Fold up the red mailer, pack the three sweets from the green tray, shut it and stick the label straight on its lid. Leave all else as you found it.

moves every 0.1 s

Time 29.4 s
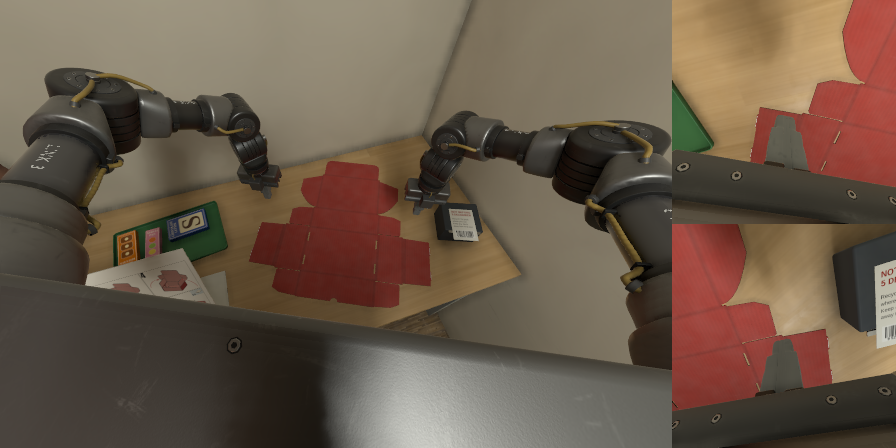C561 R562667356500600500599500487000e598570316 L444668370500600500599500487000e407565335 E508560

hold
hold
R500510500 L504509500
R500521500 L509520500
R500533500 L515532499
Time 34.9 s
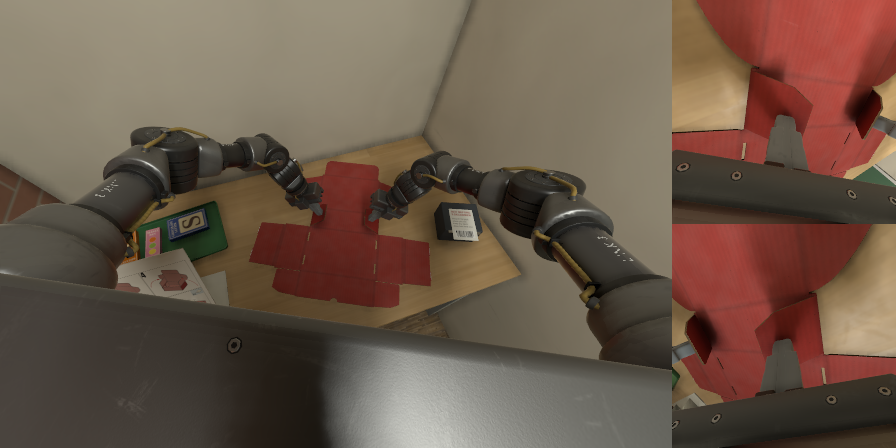C561 R529686361458591506590542489000e587591313 L486686366542590494590457488000e422587332 E508560

R488519502 L512519499
R490518501 L511517499
R492514501 L508514498
R498506500 L502506499
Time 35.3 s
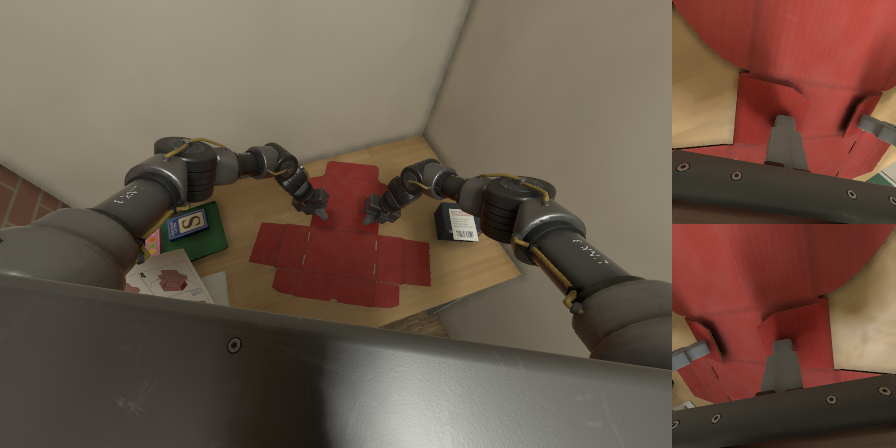C561 R524693361458591506590542489000e579595312 L490693366542591494590458488000e429592331 E508560

R511487498500500499500 L488488502500500501500
R528471496499500497500 L472471504501500503500
R543467495499500491500 L457467507502500509500
R550476490498500486500 L450476504502500514500
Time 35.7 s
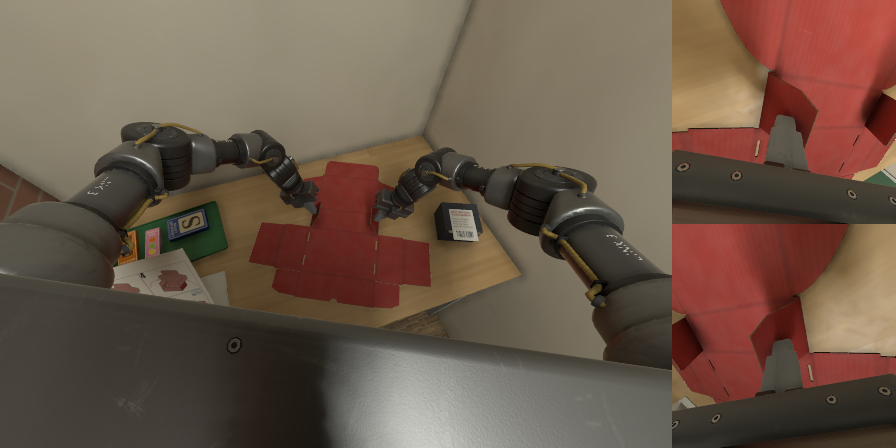C561 R536684360465594505593535488000e590589313 L478684367535594496593465487000e419585332 E508560

R549488480498500483500 L448488494502500516500
R543496469497500484500 L450497482502500516500e475483500
R533503457497500486500 L456503468501500514500
R524506450498500488500 L464506459501500512500
